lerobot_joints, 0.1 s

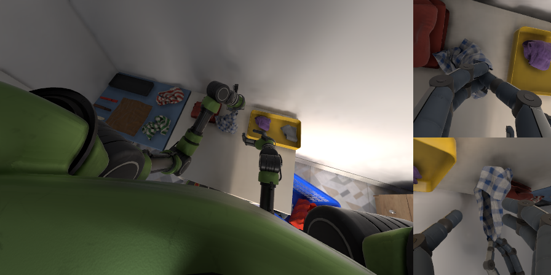R joints -8 -27 127 -14 -37 -99, 467 -113 911, 58 58 -58, -71 71 0, 51, tips 0 -35 146, 12 33 146, -12 33 146. L joints -18 11 114 34 -85 116, 560 6 974, 37 -8 -93, 9 -99 12, 0, tips 0 5 144, 12 -2 147, -12 -3 147. Torso joints 629. Base. Camera 88 18 1610, 37 12 -92, 31 -95 0
{"right_j1.pos": -8.3, "right_j2.pos": -26.8, "right_j3.pos": 126.6, "right_j4.pos": -13.8, "right_j5.pos": -37.0, "right_j6.pos": -99.3, "right_grip.pos": 40, "right_thumb_x.pos": 0.0, "right_thumb_y.pos": -34.6, "right_thumb_z.pos": 145.7, "right_index_x.pos": 11.5, "right_index_y.pos": 33.0, "right_index_z.pos": 146.3, "right_middle_x.pos": -11.5, "right_middle_y.pos": 33.1, "right_middle_z.pos": 146.5, "left_j1.pos": -18.0, "left_j2.pos": 10.6, "left_j3.pos": 114.0, "left_j4.pos": 34.0, "left_j5.pos": -85.1, "left_j6.pos": 115.9, "left_grip.pos": 0, "left_thumb_x.pos": 0.0, "left_thumb_y.pos": 4.7, "left_thumb_z.pos": 144.4, "left_index_x.pos": 11.5, "left_index_y.pos": -1.6, "left_index_z.pos": 146.8, "left_middle_x.pos": -11.5, "left_middle_y.pos": -3.3, "left_middle_z.pos": 146.5, "t1.pos": 628.9, "forward.pos": 0.0, "left.pos": 0.0, "turn_left.pos": 0.0}

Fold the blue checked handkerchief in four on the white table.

{"right_j1.pos": -8.3, "right_j2.pos": -26.8, "right_j3.pos": 126.6, "right_j4.pos": -13.8, "right_j5.pos": -37.0, "right_j6.pos": -99.3, "right_grip.pos": 40, "right_thumb_x.pos": 0.0, "right_thumb_y.pos": -35.1, "right_thumb_z.pos": 146.0, "right_index_x.pos": 11.5, "right_index_y.pos": 33.6, "right_index_z.pos": 146.4, "right_middle_x.pos": -11.5, "right_middle_y.pos": 33.2, "right_middle_z.pos": 146.4, "left_j1.pos": -18.0, "left_j2.pos": 9.4, "left_j3.pos": 117.9, "left_j4.pos": 32.0, "left_j5.pos": -82.1, "left_j6.pos": 122.5, "left_grip.pos": 0, "left_thumb_x.pos": 0.0, "left_thumb_y.pos": -24.0, "left_thumb_z.pos": 125.3, "left_index_x.pos": 11.5, "left_index_y.pos": 23.9, "left_index_z.pos": 131.4, "left_middle_x.pos": -11.5, "left_middle_y.pos": 20.8, "left_middle_z.pos": 132.0, "t1.pos": 628.8, "forward.pos": 0.0, "left.pos": 0.0, "turn_left.pos": 0.0}
